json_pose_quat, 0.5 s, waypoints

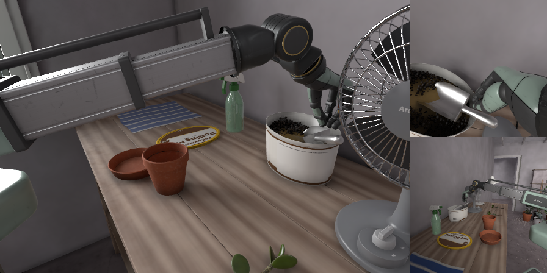R 752 421 164, 6 13 -99, 85 52 12, 0, tips 15 42 124, 21 52 126, 4 51 125, -12 51 122. Camera 644 -182 390, -25 88 -41, 97 24 -6
{"arm": {"position": [0.752, 0.421, 0.164], "rotation": [0.004, -0.486, -0.871, -0.072], "gripper": 0.000, "thumb": [0.015, 0.042, 0.124], "index": [0.021, 0.052, 0.126], "middle": [0.004, 0.051, 0.125], "ring": [-0.012, 0.051, 0.122]}}

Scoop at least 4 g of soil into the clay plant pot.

{"arm": {"position": [0.753, 0.421, 0.150], "rotation": [-0.202, -0.512, -0.826, 0.117], "gripper": 0.031, "thumb": [0.015, 0.024, 0.124], "index": [0.021, 0.071, 0.125], "middle": [0.004, 0.071, 0.125], "ring": [-0.012, 0.071, 0.122]}}
